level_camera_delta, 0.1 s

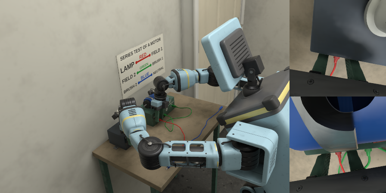R 2 827 1237, -12 99 -12, 60 17 78, 32. L -140 827 1057, -1 100 1, 62 0 79, 32. Base. Camera 872, -5 48 88, 100 10 0

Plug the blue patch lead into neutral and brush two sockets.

R517480501500502500500 L509480491500497500500 B500500500
